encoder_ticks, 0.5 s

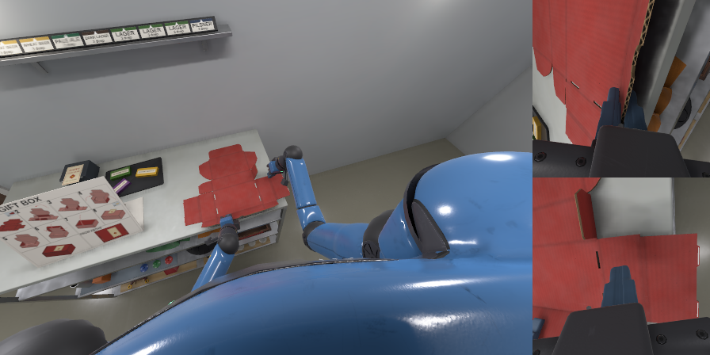R joints 6 11 93 21 -90 -5, 561 -183 90, 26 33 -91, 7 -94 -33, 0. L joints -39 -18 105 -32 -53 -39, 423 64 30, 71 -2 -71, -71 -2 -71, 7. Torso joints 814. Base. Head -17 58. Camera 97 -21 846, 51 -16 -85, -29 -96 0
2112,2175,3109,2286,1022,1996,0,1609,1839,3248,1683,1443,1604,7,814,0,0,2048,1854,2706

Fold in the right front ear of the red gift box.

2025,1836,3401,2040,1328,2033,1,1650,1819,3279,1749,1486,1572,0,814,0,0,2048,1854,2706
